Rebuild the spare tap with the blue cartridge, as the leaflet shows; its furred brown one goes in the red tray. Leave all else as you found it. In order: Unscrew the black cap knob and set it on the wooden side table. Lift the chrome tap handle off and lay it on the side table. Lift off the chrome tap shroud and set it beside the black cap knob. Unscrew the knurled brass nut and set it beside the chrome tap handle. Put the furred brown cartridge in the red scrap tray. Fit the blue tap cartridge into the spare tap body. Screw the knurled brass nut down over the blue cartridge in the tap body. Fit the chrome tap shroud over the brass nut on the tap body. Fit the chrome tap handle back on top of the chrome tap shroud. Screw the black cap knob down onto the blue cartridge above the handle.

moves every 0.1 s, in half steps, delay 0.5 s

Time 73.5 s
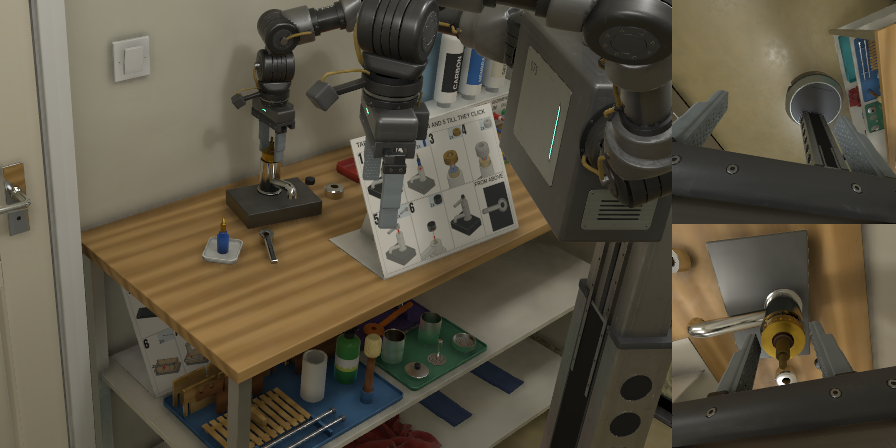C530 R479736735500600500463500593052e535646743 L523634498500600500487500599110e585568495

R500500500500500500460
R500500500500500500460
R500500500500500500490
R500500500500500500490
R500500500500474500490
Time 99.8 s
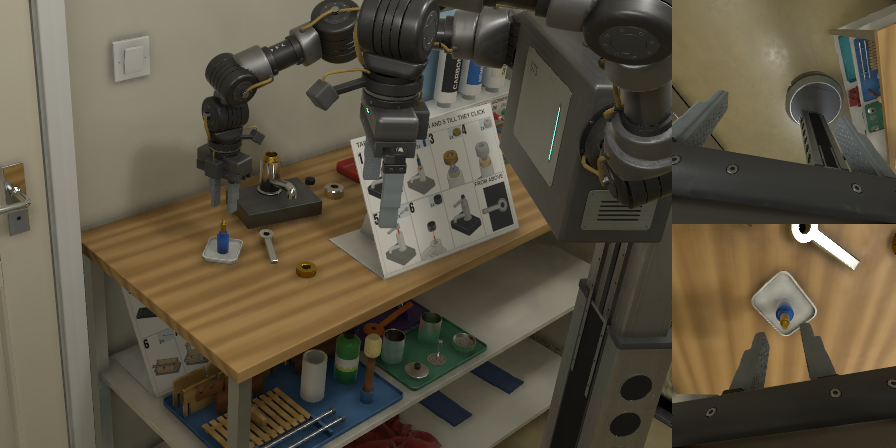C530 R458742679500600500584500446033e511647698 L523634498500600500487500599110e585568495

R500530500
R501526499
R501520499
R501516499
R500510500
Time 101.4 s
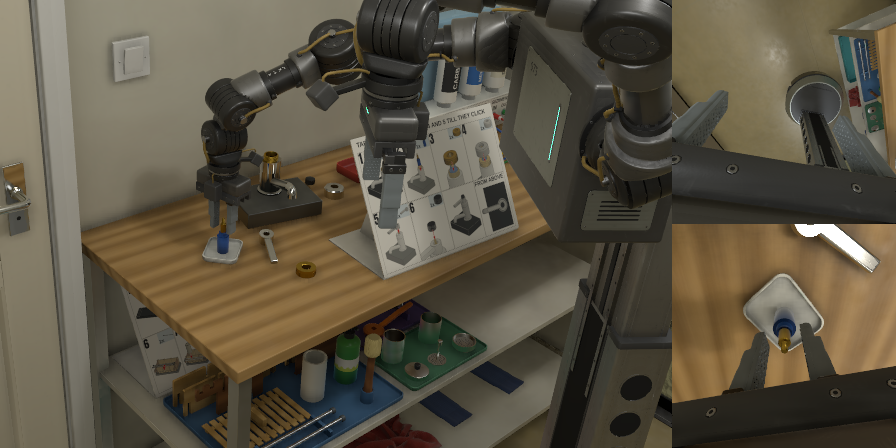C530 R457754679500600500584500446024e511656692 L523634498500600500487500599110e585568495

hold
R501474501
R501448501
R504420513500496500500
R512414524500492500500
R520414553499490499500
R529426574499490499500
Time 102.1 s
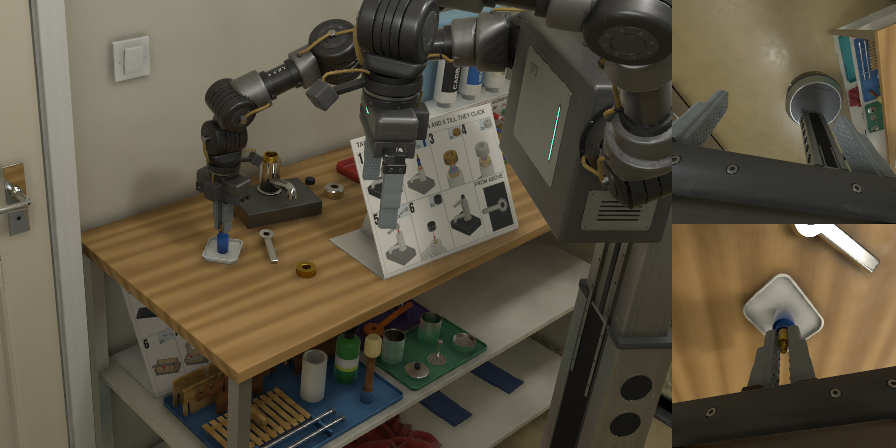C530 R458753679500600500584500446010e511655693 L523634498500600500487500599110e585568495

R533438590499490499500
R535448597500490500500
R536454601501490499500
R537460600501490499500
R537464600499488499500
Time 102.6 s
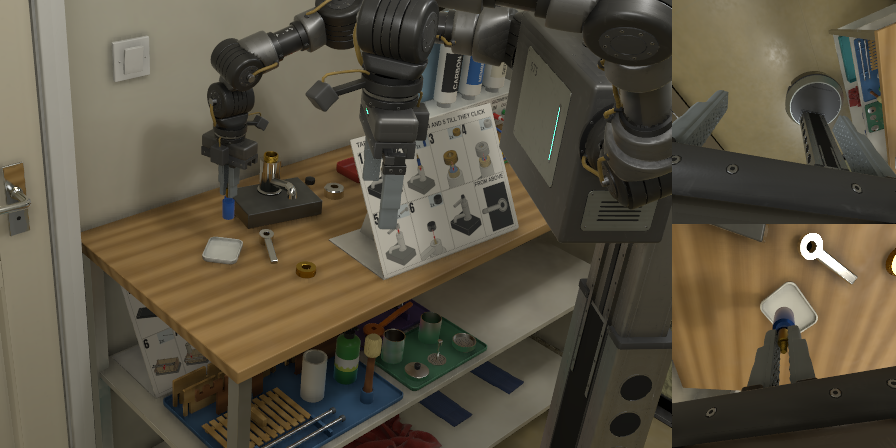C530 R461732688499600500587500451010e514640710 L523634498500600500487500599110e585568495

R539468601499488499500
R537474600500490500500
R535484594500492500500
R528504573501492499500
R517518547501494499500
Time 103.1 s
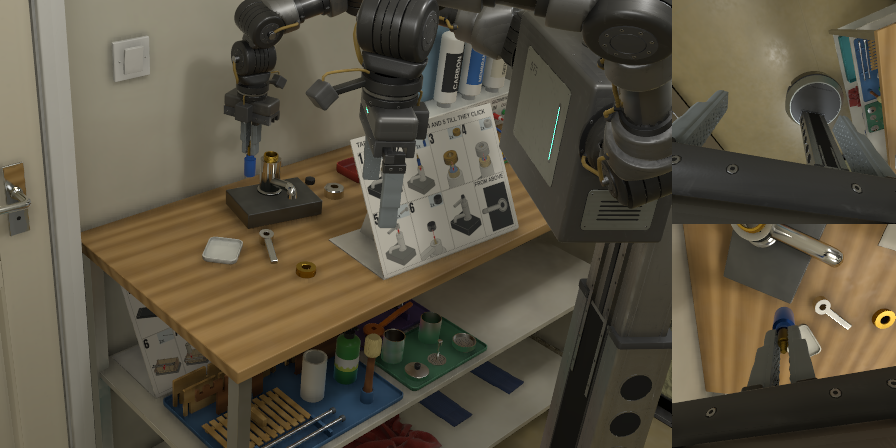C530 R471721714500600500592500460010e526631731 L523634498500600500487500599110e585568495

R507516521
hold
R499500499
hold
R503500500
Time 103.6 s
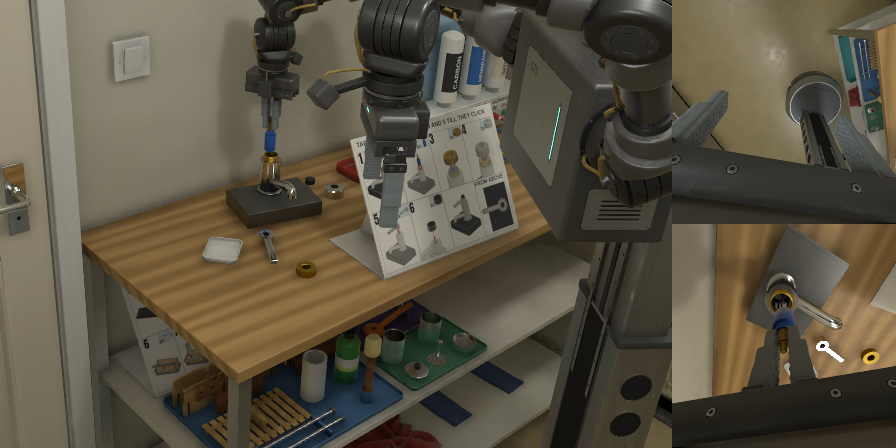C530 R479719735500600500594500467010e535630743 L523634498500600500487500599110e585568495

R501504499
R499506499
R499510499
R499514499
R500524500
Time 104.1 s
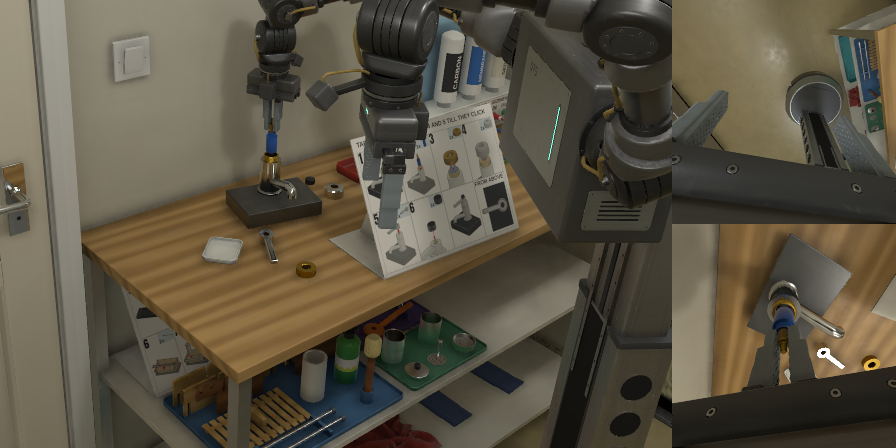C530 R479720735500600500594500467010e536630743 L523634498500600500487500599110e585568495

R501532501
R501534501
R500530500
R501524499
R501516499
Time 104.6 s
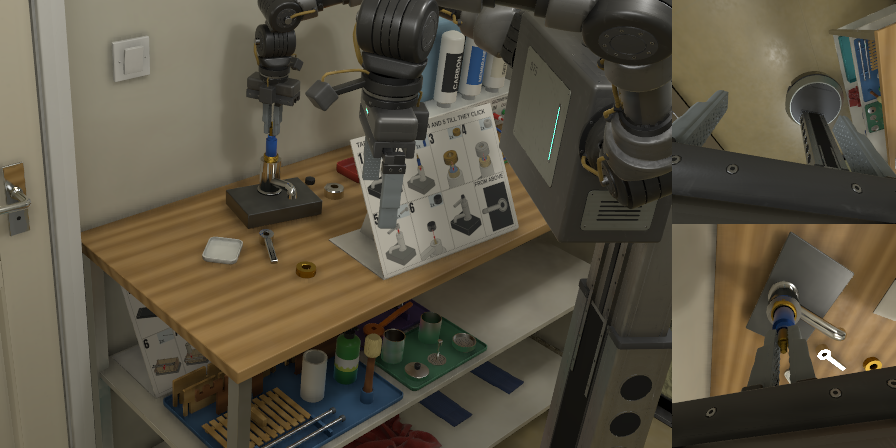C530 R478724735500600500594500467010e535632743 L523634498500600500487500599110e585568495

R501510499
R500506500500500500523
R500504500
R500502500
hold
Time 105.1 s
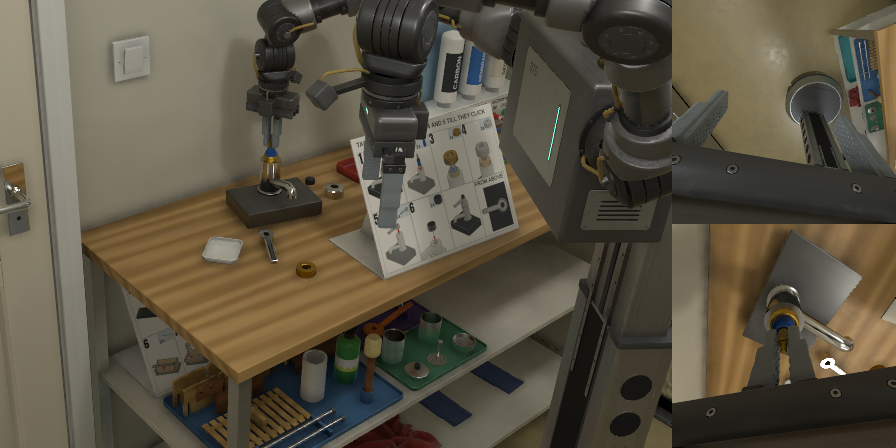C530 R479731735500600500594500467010e534636742 L523634498500600500487500599110e585568495

hold
hold
R500498500500500500466
hold
R500500500
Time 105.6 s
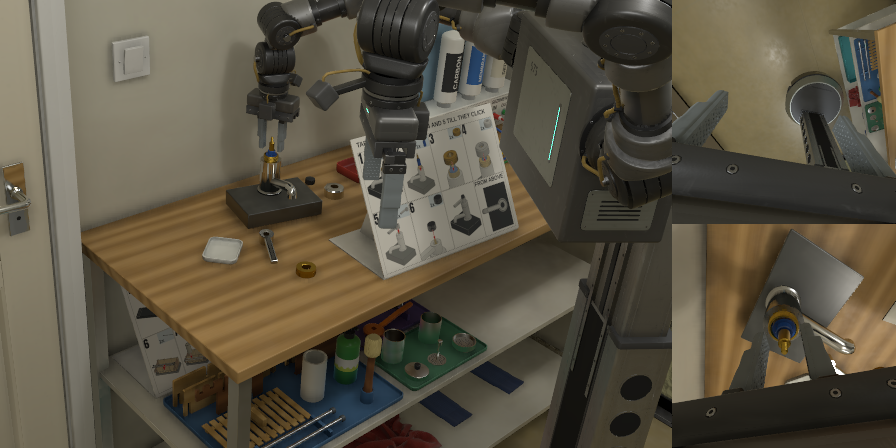C530 R479732735500600500594500467033e534637742 L523634498500600500487500599110e585568495

hold
hold
hold
hold
R500498500
R500496500
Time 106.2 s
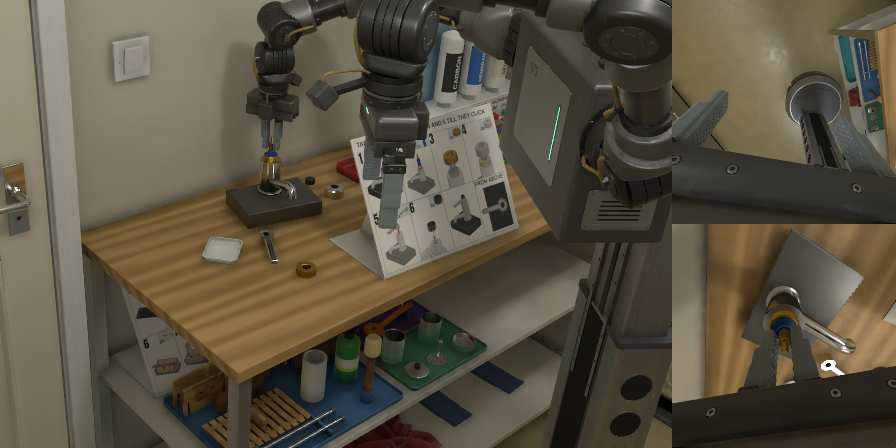C530 R479732735500600500594500467011e534637742 L523634498500600500487500599110e585568495

R500498500
R500502500500500500523
hold
hold
hold
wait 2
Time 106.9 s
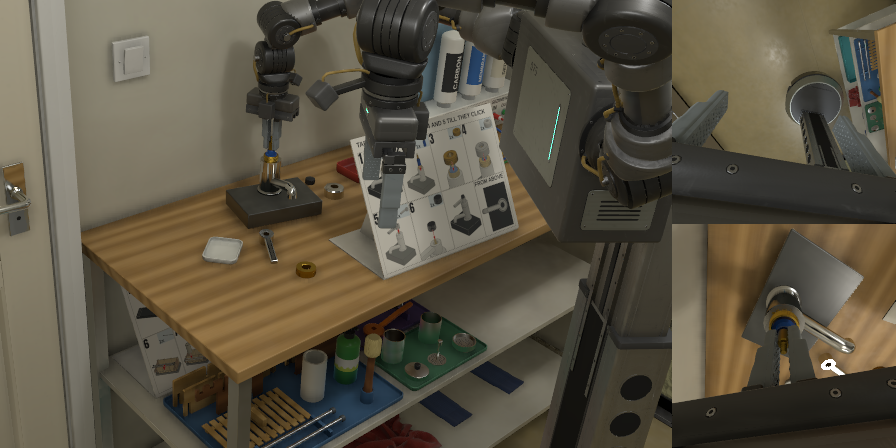C530 R479732735500600500594500467010e534637742 L523634498500600500487500599110e585568495

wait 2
R500476500
R500452500500500500526
R499436499
R500440492500498500500
R499456470500496500500
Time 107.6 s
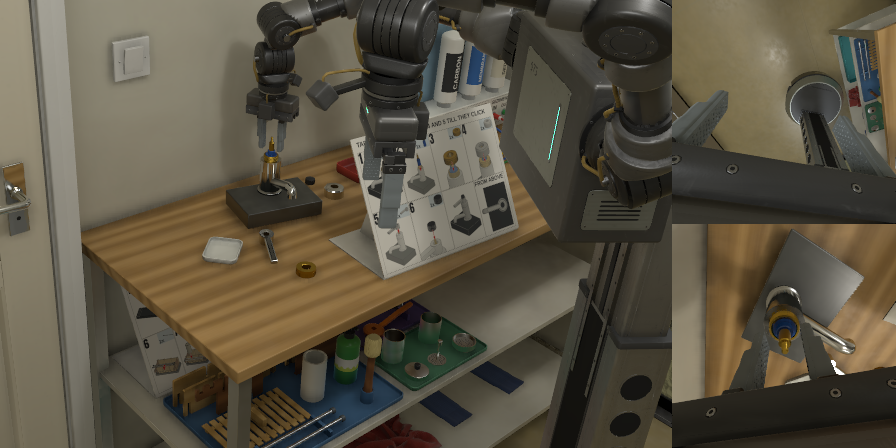C530 R478732735500600500594500467033e534637742 L523634498500600500487500599110e585568495

R497478445500496500500
R500500419500494500500
R504514402500492500500
R512522394500492500500
R521524394500492500500
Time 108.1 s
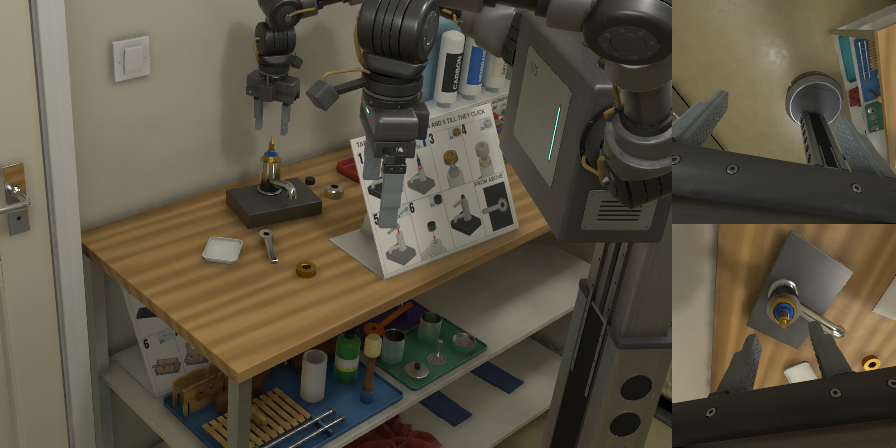C530 R478719733500600500595500468059e535630743 L523634498500600500487500599110e585568495

R528528396500492500500
R529530400500492500500
R535534400499492499500e471514461
R539538402499492499500
R543540409500492500500
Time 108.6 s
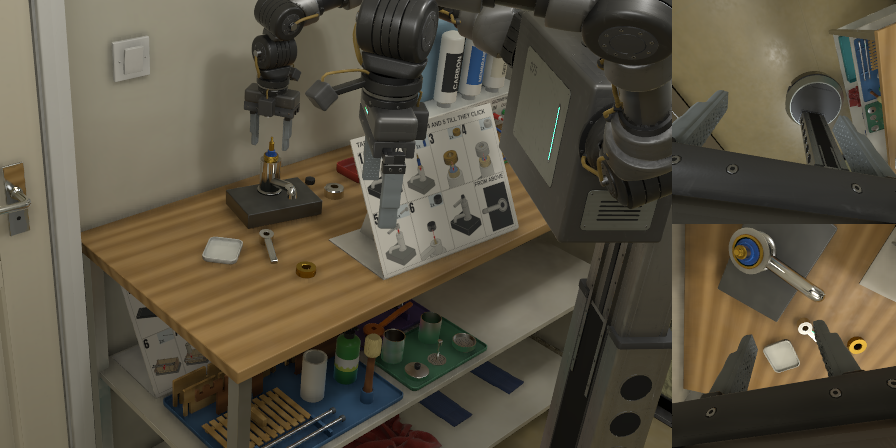C530 R480722708500600500597500475059e530631737 L523634498500600500487500599110e585568495

R546546412499492501500
R550552419499492501500
R550562428499492499500
R547574439499492499500
R541582456500492500500
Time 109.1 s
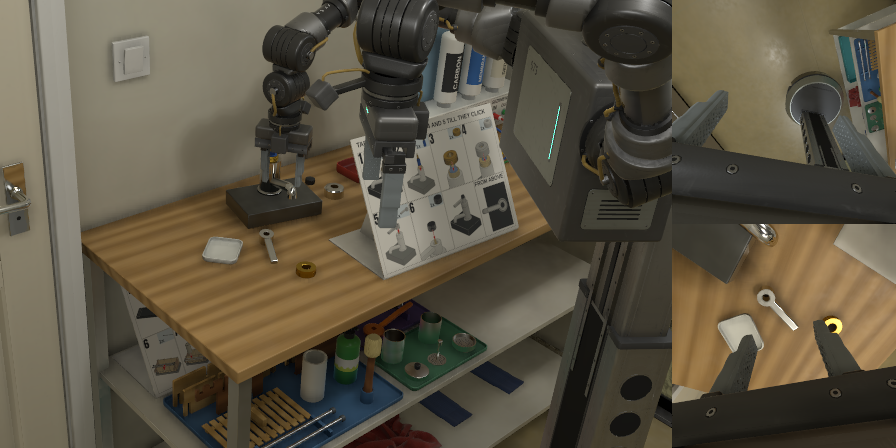C530 R489731683500600501598500481059e522636727 L523634498500600500487500599110e585568495

R527580474500492500500
R513566488
R506538497499498501500
R503514500
hold
